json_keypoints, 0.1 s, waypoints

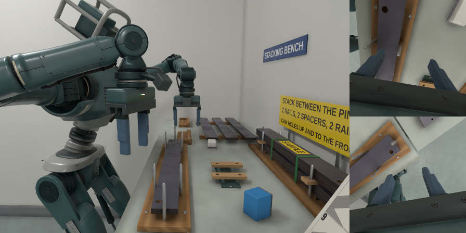R 346 -413 197, 0 0 -100, -26 -97 0, 56. L 395 108 143, 0 0 -100, 99 13 0, 86. Base. Camera 514 -863 335, -17 97 -16, 98 17 -1
{"right": {"points": [346.2, -413.7, 317.1, 356.2, -376.7, 197.3, 336.6, -449.7, 196.9]}, "left": {"points": [394.7, 108.3, 262.8, 447.1, 114.6, 142.7, 342.1, 101.2, 142.9]}, "base": [0.0, 0.0, 0.000]}

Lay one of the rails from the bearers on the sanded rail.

{"right": {"points": [346.1, -413.3, 317.2, 356.2, -376.4, 197.4, 337.1, -449.6, 197.1]}, "left": {"points": [410.0, 212.5, 260.0, 462.3, 219.3, 139.9, 357.4, 206.1, 140.1]}, "base": [0.0, -0.1, -0.001]}
